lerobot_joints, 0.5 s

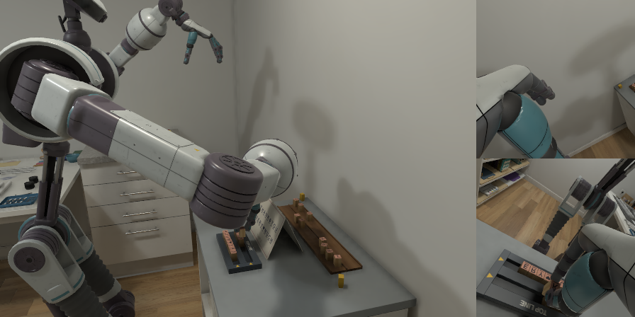R joints 78 39 -83 101 104 -99 -113, 493 -128 89, -5 1 -100, -100 8 5, 4, tips 22 40 153, 24 73 155, 9 55 79. L joints 18 89 37 123 90 -92 32, 480 462 583, 0 0 -100, -100 0 0, 119, tips 21 14 152, 30 -130 154, 6 -130 154. Torso joints 531. Base. Camera 278 -1091 619, 20 93 -30, 97 -22 -3
{"right_j1.pos": 78.2, "right_j2.pos": 39.4, "right_j3.pos": -83.4, "right_j4.pos": 101.3, "right_j5.pos": 104.0, "right_j6.pos": -99.5, "right_j7.pos": -112.7, "right_grip.pos": 3, "right_thumb_x.pos": 21.6, "right_thumb_y.pos": 40.2, "right_thumb_z.pos": 152.7, "right_index_x.pos": 23.9, "right_index_y.pos": 73.1, "right_index_z.pos": 154.9, "right_middle_x.pos": 8.8, "right_middle_y.pos": 55.4, "right_middle_z.pos": 78.8, "left_j1.pos": 17.7, "left_j2.pos": 88.8, "left_j3.pos": 36.7, "left_j4.pos": 123.1, "left_j5.pos": 90.5, "left_j6.pos": -92.3, "left_j7.pos": 32.4, "left_grip.pos": 100, "left_thumb_x.pos": 21.4, "left_thumb_y.pos": 13.5, "left_thumb_z.pos": 151.9, "left_index_x.pos": 29.9, "left_index_y.pos": -129.6, "left_index_z.pos": 153.6, "left_middle_x.pos": 5.8, "left_middle_y.pos": -130.1, "left_middle_z.pos": 154.5, "t1.pos": 530.6, "forward.pos": 0.0, "left.pos": 0.0, "turn_left.pos": 0.0}

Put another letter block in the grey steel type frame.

{"right_j1.pos": 77.6, "right_j2.pos": 39.1, "right_j3.pos": -83.8, "right_j4.pos": 100.9, "right_j5.pos": 103.1, "right_j6.pos": -99.3, "right_j7.pos": -113.6, "right_grip.pos": 0, "right_thumb_x.pos": 23.3, "right_thumb_y.pos": 51.5, "right_thumb_z.pos": 149.4, "right_index_x.pos": 25.8, "right_index_y.pos": 61.8, "right_index_z.pos": 151.4, "right_middle_x.pos": 8.8, "right_middle_y.pos": 55.5, "right_middle_z.pos": 78.8, "left_j1.pos": 17.6, "left_j2.pos": 88.7, "left_j3.pos": 36.6, "left_j4.pos": 123.1, "left_j5.pos": 90.5, "left_j6.pos": -92.2, "left_j7.pos": 32.4, "left_grip.pos": 100, "left_thumb_x.pos": 21.4, "left_thumb_y.pos": 13.5, "left_thumb_z.pos": 151.9, "left_index_x.pos": 29.9, "left_index_y.pos": -129.6, "left_index_z.pos": 153.6, "left_middle_x.pos": 5.8, "left_middle_y.pos": -130.1, "left_middle_z.pos": 154.5, "t1.pos": 531.0, "forward.pos": -0.1, "left.pos": -0.2, "turn_left.pos": 0.0}
